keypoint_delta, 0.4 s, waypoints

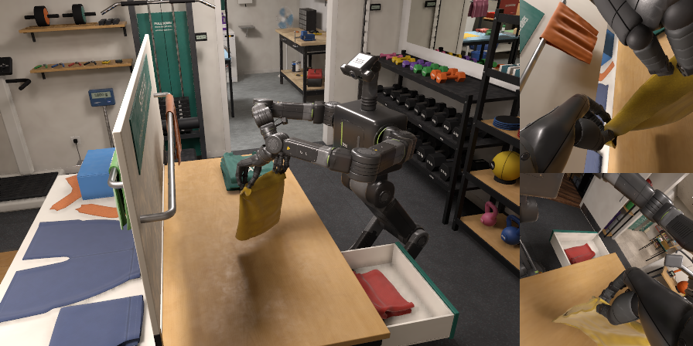R 61 738 1516, -7 100 -6, 64 0 -76, 3, tips 17 34 125, 21 52 126, 9 53 127, -13 49 122, -28 49 109. L -74 739 1388, -25 94 -24, 75 3 -66, 2, tips 14 -38 124, 22 -57 125, 1 -53 126, -13 -47 122, -27 -49 110. Base. Camera 1837, -2 44 90, 100 3 0

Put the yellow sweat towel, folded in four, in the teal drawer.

R501500501502499496496500503t502539481i497477489m496486493r501499500l500499500 L500500500496499503503500497t506464481i498518492m504513493r500499500l500500500 B492494629
